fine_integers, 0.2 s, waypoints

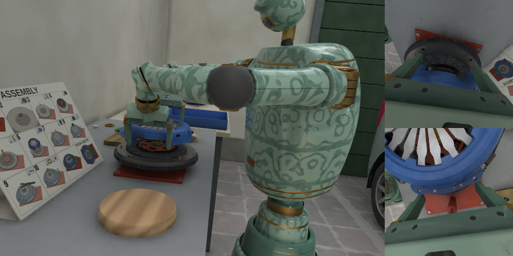R 423 -231 122, 11 34 -94, 95 -31 1, 110. L 503 15 123, -10 -32 -94, 95 -30 1, 109. Base. Camera 589 902 386, -23 -95 -23, -97 22 9
42344,-23130,12153,-23464,-17072,-4337,11000,50288,1470,12331,23492,17161,-3998,10949,0,0,0

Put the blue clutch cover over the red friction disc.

42308,-21899,11102,-23080,-16911,-4817,10964,49577,16,11371,23138,16863,-4572,11000,-1,0,-1
